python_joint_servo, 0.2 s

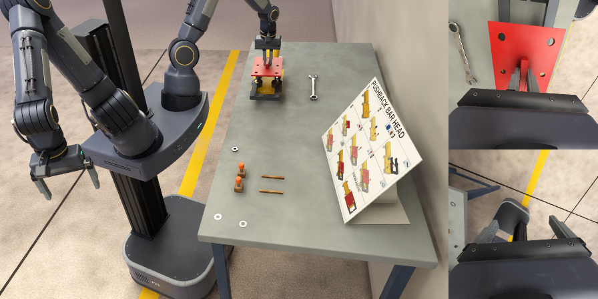R joints 26 -27 -35 126 -29 61 0, 98 -449 1075, 0 0 -100, -76 -65 0, 110. L joints 35 21 -28 101 0 43 -135, 266 559 962, 0 0 -100, -97 -26 0, 14. Torso joints 591. Base. Camera 750 -823 1712, -36 67 -65, 90 42 -7
right.servo_j([0.453, -0.474, -0.619, 2.198, -0.502, 1.069, -0.006])
right.gripper.move(0.110)
left.servo_j([0.614, 0.366, -0.489, 1.761, 0.001, 0.748, -2.358])
left.gripper.move(0.014)
torso.move(0.591)
base.move(0.000, 0.000, 0.000)

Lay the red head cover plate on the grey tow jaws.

right.servo_j([0.452, -0.471, -0.622, 2.199, -0.502, 1.065, -0.007])
left.servo_j([0.688, 0.413, -0.472, 1.690, 0.037, 0.759, -2.427])
left.gripper.move(0.000)
